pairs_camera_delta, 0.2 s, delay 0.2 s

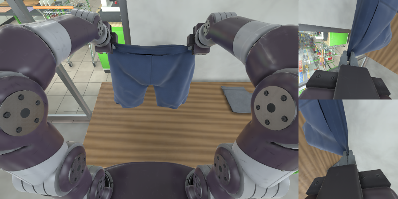R 183 -226 567, 0 -17 98, 0 -98 -17, 6. L -158 -229 558, 0 -19 98, 0 98 19, 11. Base. Head 0 52. Camera 1048, 0 -62 -79

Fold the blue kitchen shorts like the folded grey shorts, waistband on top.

R: position x=+0 y=+0 z=-1 rotation rx=+0.1 ry=+0.0 rz=+0.0 grip=-1 | L: position x=+0 y=+0 z=-1 rotation rx=+0.1 ry=-0.1 rz=+0.0 grip=-5 | base forward=+0 left=+0 turn_left=+0.0
